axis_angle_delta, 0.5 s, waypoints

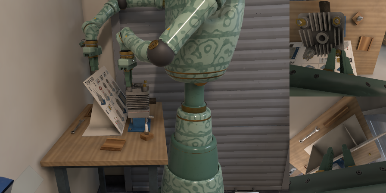R 477 -274 271, 0 0 -100, -58 -82 0, 24. L 325 -12 232, 0 0 -100, 50 87 0, 12. Base. Camera 461 979 485, -20 -93 -31, -97 22 -4

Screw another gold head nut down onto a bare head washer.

right position: 0.0 0.0 0.0; rotation: -0.46 -0.88 -0.12 0.2
left position: 0.1 -0.1 0.1; rotation: 0.00 -0.01 -1.00 66.9; gripper: 0.9
base: 0.0 0.0 0.0
